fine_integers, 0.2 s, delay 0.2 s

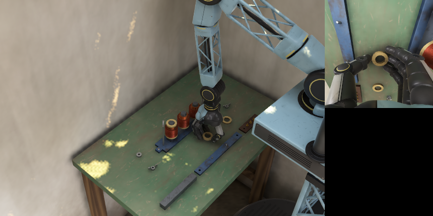R 458 108 826, 0 0 -100, 100 7 0, 45, tips 0 -32 176, 30 25 177, 0 37 179, -30 25 177. Camera -344 1143 2269, 52 -49 -70, -69 -72 -1
45795,10753,82565,-21447,-22940,-5,4519,0,-3185,17569,3034,2526,17710,0,3664,17938,-3034,2485,17728

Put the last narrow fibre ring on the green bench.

45905,11613,88781,-21445,-22932,9,6562,0,-4490,17572,3034,4116,17813,0,4672,17839,-3034,4174,17831
